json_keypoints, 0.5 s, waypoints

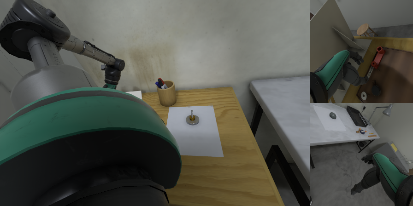R 409 -330 265, 0 0 -100, 100 0 0, 96, tips 15 -12 123, 21 106 124, 4 106 125, -13 107 122, -28 104 102. L 64 689 70, 0 0 -100, 93 36 0, 49, tips 15 -14 125, 24 -79 126, 7 -79 125, -10 -40 66, -22 -39 60. Base. Head 67 32. Camera 129 83 461, 20 78 -59, 90 -39 -20
{"right": {"points": [409.0, -330.5, 385.2, 351.0, -330.5, 265.2, 467.0, -330.4, 265.1], "thumb": [14.9, -12.0, 123.1], "index": [21.1, 105.6, 124.2], "middle": [3.9, 106.3, 125.3], "ring": [-12.6, 106.7, 121.6], "little": [-28.2, 104.3, 102.2]}, "left": {"points": [63.6, 689.0, 190.5, 96.0, 701.2, 70.4, 31.1, 676.5, 70.5], "thumb": [15.1, -14.3, 124.7], "index": [23.7, -78.8, 125.8], "middle": [6.6, -78.7, 125.4], "ring": [-9.7, -40.4, 66.0], "little": [-21.7, -39.0, 59.9]}, "base": [0.0, 0.0, 0.000], "head": [1.175, 0.559]}

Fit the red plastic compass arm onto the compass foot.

{"right": {"points": [409.9, -330.7, 384.5, 351.8, -330.7, 264.6, 467.8, -330.7, 264.4]}, "left": {"points": [28.2, 710.7, 180.3, 58.2, 727.4, 60.2, -2.7, 693.6, 60.4], "thumb": [15.1, -14.4, 124.7], "index": [23.4, -79.5, 125.7], "middle": [6.6, -78.7, 125.3], "ring": [-9.7, -40.4, 66.1], "little": [-21.5, -39.0, 60.0]}, "base": [0.1, 0.0, 0.000]}
